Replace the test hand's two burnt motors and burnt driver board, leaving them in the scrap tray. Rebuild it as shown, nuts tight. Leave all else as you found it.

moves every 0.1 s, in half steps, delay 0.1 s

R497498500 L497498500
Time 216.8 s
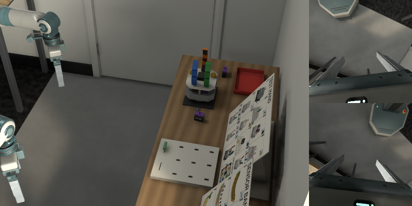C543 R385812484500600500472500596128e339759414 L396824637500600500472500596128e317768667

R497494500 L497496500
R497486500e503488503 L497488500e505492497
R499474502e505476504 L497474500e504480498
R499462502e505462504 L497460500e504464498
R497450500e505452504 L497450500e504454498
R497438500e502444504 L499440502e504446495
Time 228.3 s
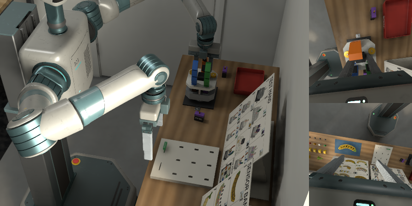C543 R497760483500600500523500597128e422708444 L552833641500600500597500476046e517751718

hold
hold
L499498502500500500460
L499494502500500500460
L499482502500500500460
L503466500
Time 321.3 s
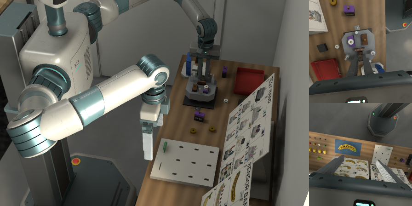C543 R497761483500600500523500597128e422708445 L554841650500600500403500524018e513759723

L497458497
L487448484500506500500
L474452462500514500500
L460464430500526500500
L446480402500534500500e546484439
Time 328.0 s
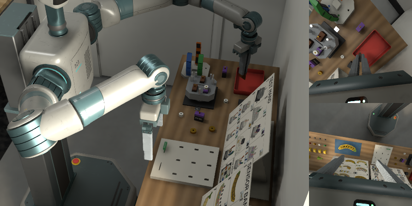C543 R497761483500600500523500597128e422709445 L602840653499600500582501557009e530761697

L532538509
L513518506
hold
hold
hold
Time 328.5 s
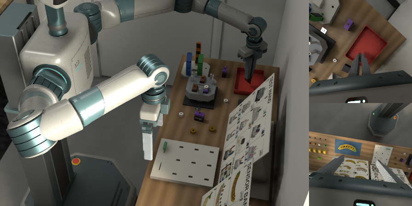C543 R497761483500600500523500597128e422708445 L606845654500600500586500552009e531764694

hold
L500508500
L502518501
L502534501
L500544500
L497540500
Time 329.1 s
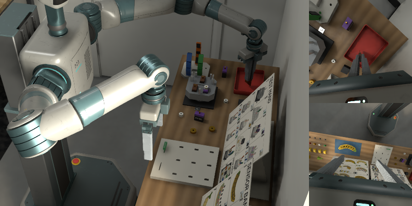C543 R497761483500600500523500597128e422709445 L607850654500600500586500552009e531767692

L497528500
hold
hold
hold
hold
L499498502500500500540
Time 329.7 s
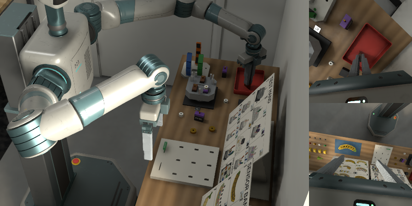C543 R497761483500600500523500597128e422708445 L607853654500600500586500552009e531769692

L499498502500500500540
L499498502500500500540
L497498500500500500510
hold
hold
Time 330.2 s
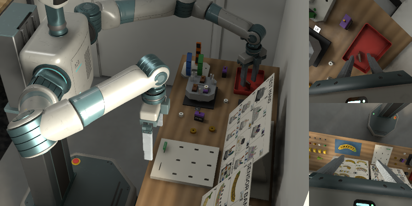C543 R497761483500600500523500597128e422709445 L607853654500600500586500552052e531769692

L497490500
L497474500
L488464490
L471466475
L448474453e498478512
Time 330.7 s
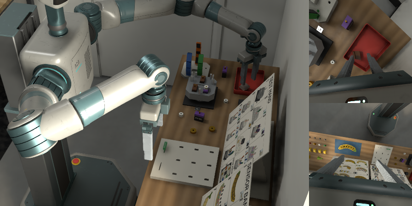C543 R497761483500600500523500597128e422708445 L605849653500600500586500552052e531767694

L426480432
L411484417
L400490410
L399490406
L399492406
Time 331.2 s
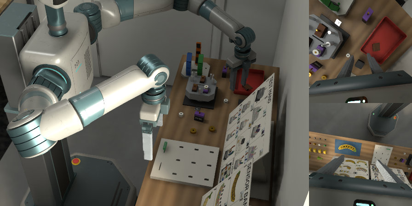C543 R497761483500600500523500597128e422709445 L588846636501600501586499552052e529763697

L399494406e508494481
L399496406e513496469
L399496406499506502500e515494463
L399498406499516502500e518498455
L397498408499526502500
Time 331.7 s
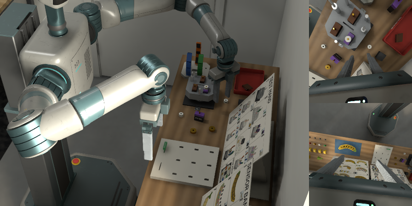C543 R497761483500600500523500597128e422709445 L567845616501600500587499549052e531762692

L397498408500532503500
L397500408500536503500
L399500406499538502500
L399502406499538502500e520502420
L399502409499538502500
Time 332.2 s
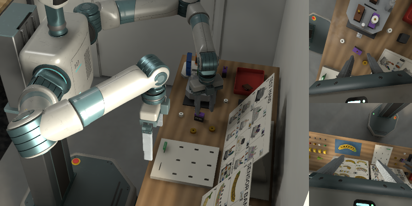C543 R497761483500600500523500597128e422709445 L547846596501600500597499526052e536762679

L399502409499538502500
L399502409499538502500
L399502409500538500500
L399504409500536500500
L400506410500536500500e502510386
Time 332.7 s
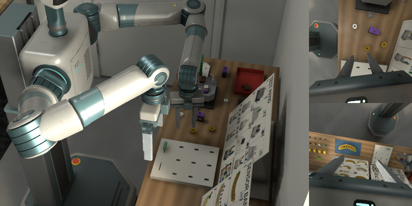C543 R497761483500600500523500597128e422709445 L526847576501600500600499498052e539763659

L402508412499536502500e498508391
L416508423499532502500
L433510440499524502500
L456508463500516500500
L474506481
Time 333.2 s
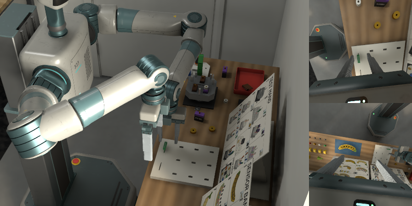C543 R497761483500600500523500597128e422709445 L510849561500600501597500478052e538765639

hold
hold
hold
L494502498499502502473
L490508494
L491512495
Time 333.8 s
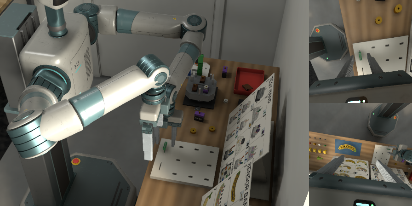C543 R497761483500600500523500597128e422709445 L508849559500600500597500476028e538766637

L494516498
L497516500
L499514502
L499508502
hold
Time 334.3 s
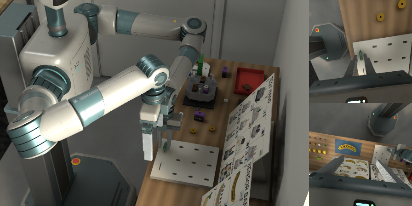C543 R497761483500600500523500597128e422709445 L507853559500600500597500475025e537768636

hold
hold
L502498504
L505498507
L506498508
hold
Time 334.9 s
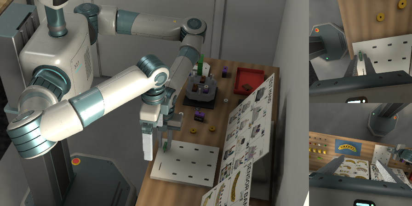C543 R497761483500600500523500597128e422709445 L508853559500600500597500475025e538768637

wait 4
L497498503
hold
hold
hold
L500498503498500499475
hold
hold
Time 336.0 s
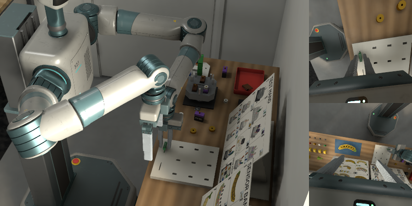C543 R497761483500600500523500597128e422709445 L508853560500600500597500475009e538768638

hold
L497488503
L499470504
L506456515500508500500
L517450535500518500500
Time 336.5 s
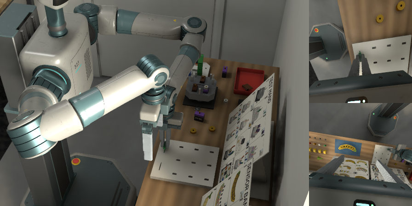C543 R497761483500600500523500597128e422709445 L508851560500600500597500475009e538766639

L532448564500534500500
L546448591500548500500
L554448609500558500500e501456619
L558452617503562500500
L561454620503564500500
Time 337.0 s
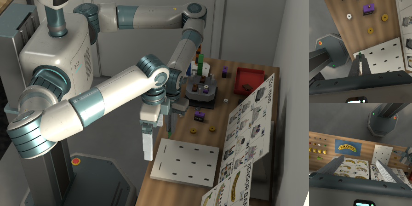C543 R497761483500600500523500597128e422709445 L517840575500600499585499448009e539758660

L563456621503564500500
L563460621500566500500
L561462623500566500500e467476629
L563466624500566500500
L563468624501566498500
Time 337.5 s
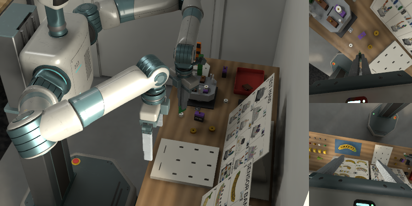C543 R497761483500600500523500597128e422709445 L530832600500600499552499415009e533752688

L564474625501568498500
L564478625501568498500
L564486625503568500500
L564494625501568498500e447508591
L556506613501562498500e452510575
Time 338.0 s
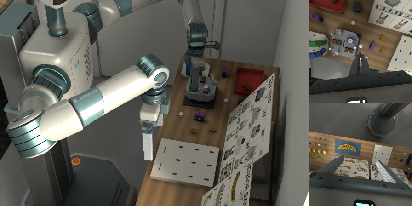C543 R497761483500600500523500597128e422708445 L543827626500600500506500400009e521753711

L546522594501550498500e461512559
L532536564501536498500
L517544535
L507538516500510500500
L500524506
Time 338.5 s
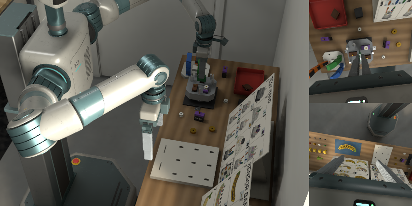C543 R497761483500600500523500597128e422709445 L551833642500600500477500403009e516756719

hold
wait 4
L498498499
hold
L498498499
hold
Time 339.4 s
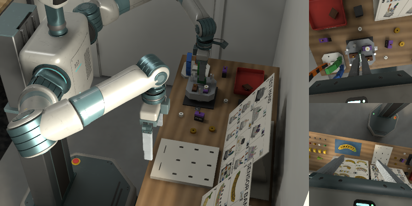C543 R497761483500600500523500597128e422708445 L551835642500600500476500403009e516757719

hold
L498502499
L501504498
L501510498
L500512500
L499512502
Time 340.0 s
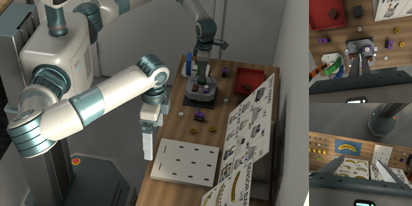C543 R497761483500600500523500597128e422708445 L552837642500600500476500403009e516758719

L499508502
hold
L499504502
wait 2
L499500502
L499496502
L500494500
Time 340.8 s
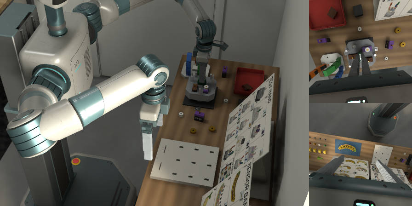C543 R497761483500600500523500597128e422709445 L552838642500600500476500403009e516758719

hold
L500496500
L499500502
L499504502
L499506502
L499506502
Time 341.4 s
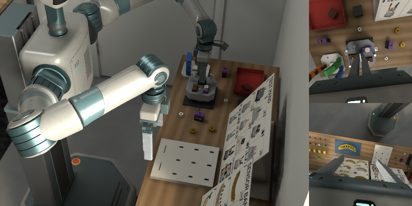C543 R497760483500600500523500597128e422708445 L552837642500600500476500403009e516758719

hold
hold
L499502502
L499498502
L497496500
L496494502
